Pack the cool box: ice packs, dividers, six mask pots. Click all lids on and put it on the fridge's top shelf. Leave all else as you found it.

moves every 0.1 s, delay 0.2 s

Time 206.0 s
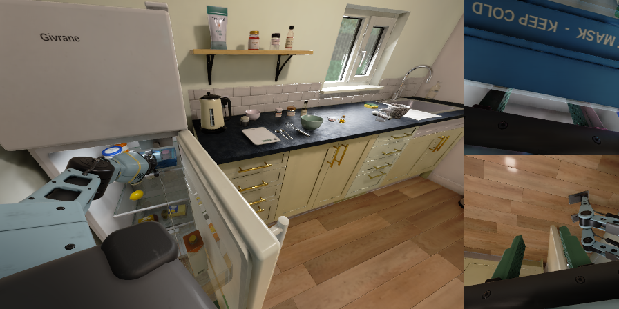C532 R612589199493599508429500430050e596544121 L383617451469523592405500468070e402566333 E541532

L500508500499500500518
hold
hold
hold
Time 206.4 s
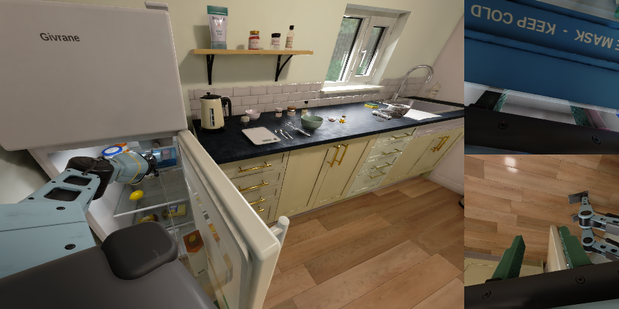C532 R612589199493599508429500430050e596543121 L382617451469523592405500468082e402566333 E541532

L503506498
L506503489
L509499478
L507496466499497500500
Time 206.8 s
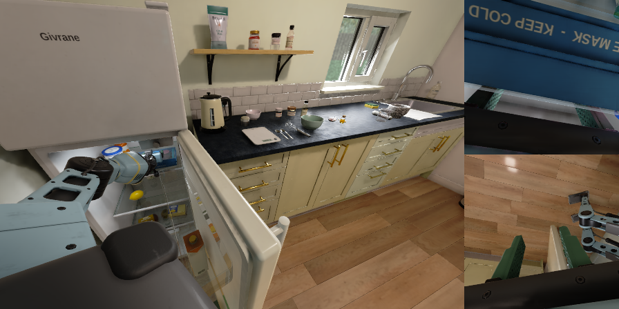C532 R612589199493599508429500430050e596543121 L383617450469523592405500468088e401566333 E541532

L504493457500494500500
L501495451499491500500
L498497448499489500500
L496497446500487500500
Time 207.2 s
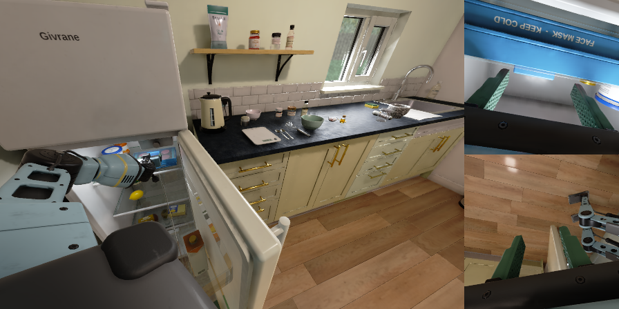C532 R612588199493599508429500430050e597543120 L385615434463523590407500462088e389556326 E541532

L495496445500487500500
L497492446500487500500
L499485448500488500460
L502475454499489500460e485484481
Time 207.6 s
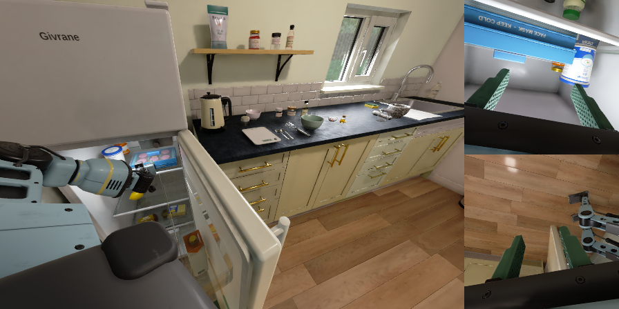C532 R612588199493599508429500430050e597543120 L383613410448523582416500446088e381548319 E541532

L504466461499491500460
L507460468499493499460
L509456474499495499460
L511453479499496500460
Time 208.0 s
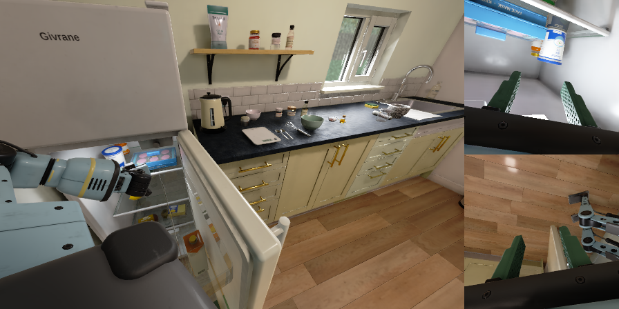C532 R612589199493599508429500430050e597543120 L384601392436524573424500434051e375541311 E541532

L511452480499496500471
L510452481499496500500
L510453481500496499500
L510453481500496499500
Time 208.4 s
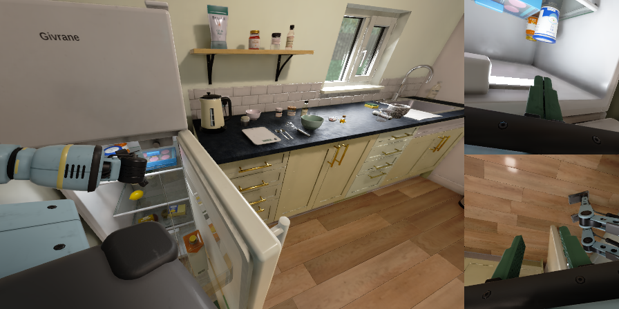C532 R612589199493599508429500430050e597543120 L389580382432526569429499430000e371534302 E541532

L510452481500496500500e496500491
L510452481499496500500e497503495
L509454482499496500500
L508461485500497500500e502497502
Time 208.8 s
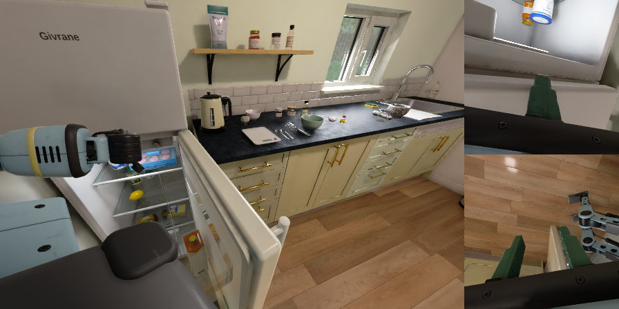C532 R612588199493599508429500430050e597543120 L393559374429527565433500426000e368531297 E541532

L507469488500497500500e504480500
L506471489500497500500e507465496
L507466487500497500500e510456491
L509459484500497499500e513452486
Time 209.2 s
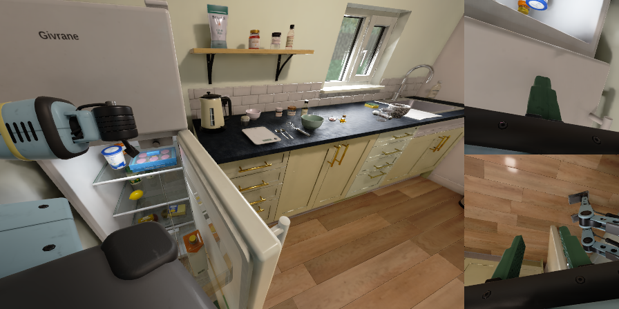C532 R612588198493599508429500430050e597544120 L396542367426529561436499423000e369528296 E541532

L510457484500497499500e515455484
L509462485500498500500e515461484
L507475490500499500500e511474487
L502489496e506488493
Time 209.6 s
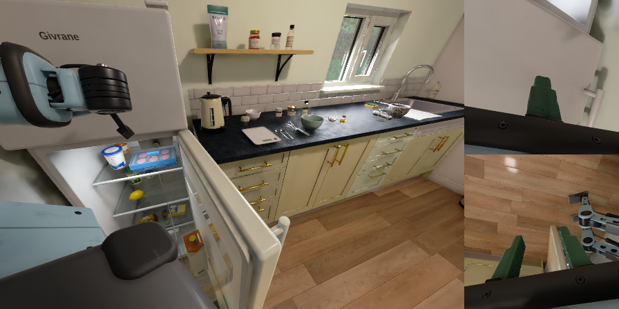C532 R612588198493599508429500430050e597543120 L400525360424530557440500420000e374508291 E541532

Le501498498
L499500501
hold
hold
